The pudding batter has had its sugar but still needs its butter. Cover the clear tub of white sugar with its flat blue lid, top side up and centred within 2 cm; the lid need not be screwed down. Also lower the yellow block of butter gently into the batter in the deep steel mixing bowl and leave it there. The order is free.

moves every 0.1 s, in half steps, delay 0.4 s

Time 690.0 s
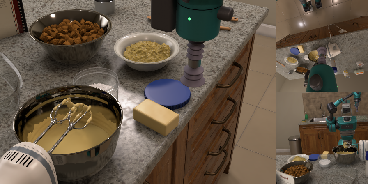C536 R511554327500600500448500414040e552543376

hold
R501508511
R503518528
R506532552500502500500
R508546574
R510556589500502500500
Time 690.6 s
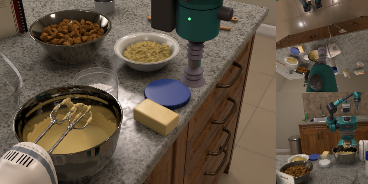C536 R511554327500600500448500414040e552543376

R511558593
R513558591500502500500
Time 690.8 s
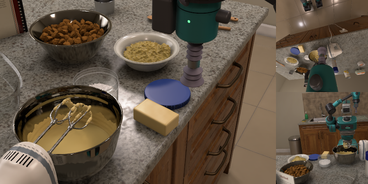C536 R511557332500600500448500414040e553544380

R511558590e547530572
R510560591501502498500e556524564
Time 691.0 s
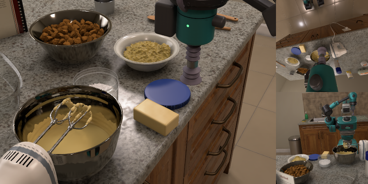C536 R513563341500600500447500415040e554547389

R511558593501504498500e550536562
R511558593e548544558
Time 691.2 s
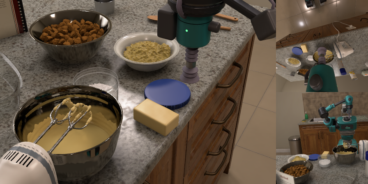C536 R514570351499600500447500415040e557552399

R510558591500502500500e556534549
R511558590500502500500e555534543
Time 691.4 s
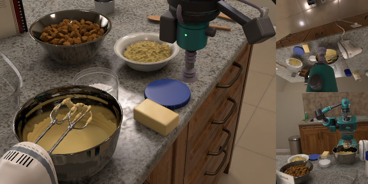C536 R515575359499600500447500416040e562556408

R511556590500502500500e551540539
R511560593500502500500
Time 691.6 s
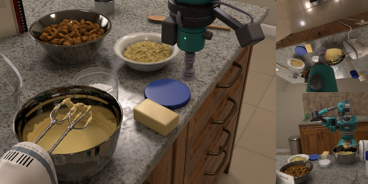C536 R517583372500600500445500416040e567560415

R511560593
R510558591503502500500
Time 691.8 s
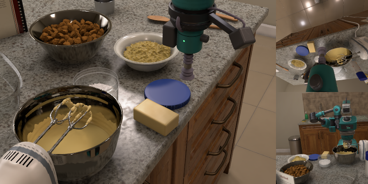C536 R518590382500600500444500417040e574564420

R510558591501504498500
R510558591500504500500
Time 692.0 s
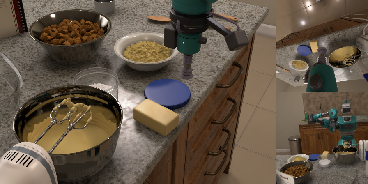C536 R519594390500600500444500417040e579568425

R513558591
R513558591502502501500
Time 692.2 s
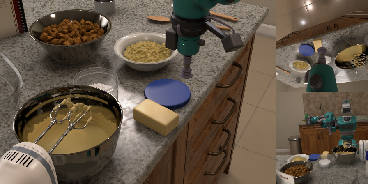C536 R520601400500600499444499417040e585574429

R510560591e523526506
R511558590501502498500e517522504
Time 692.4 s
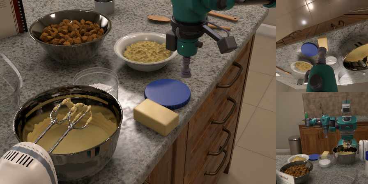C536 R521609413500600499442500418040e589579431

R511554587e513520503
R508546572502502501500
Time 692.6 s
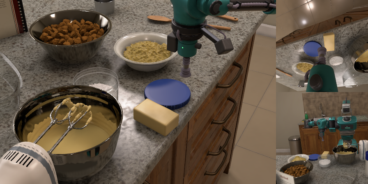C536 R523616423500600499442499419040e593584433

R505532551
R504520529
